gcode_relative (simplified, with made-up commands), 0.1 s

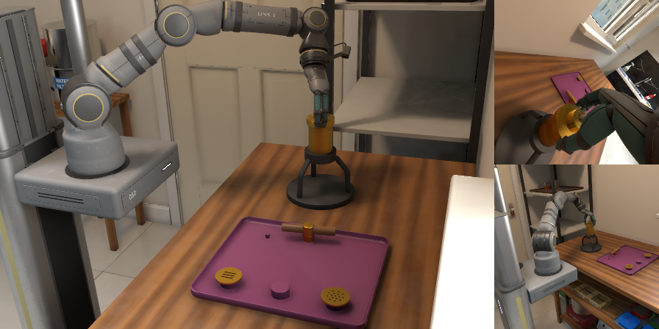R 549 195 196, 0 1 -100, 30 -95 -1, 57, tips 12 4 105, 18 74 106, 3 74 106. Base. Camera 856 -967 636, -36 84 -42, 93 37 -5

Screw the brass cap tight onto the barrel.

G91 G1 X0.0 Y0.0 Z0.0 A0.0 B0.0 C0.0 S41.9
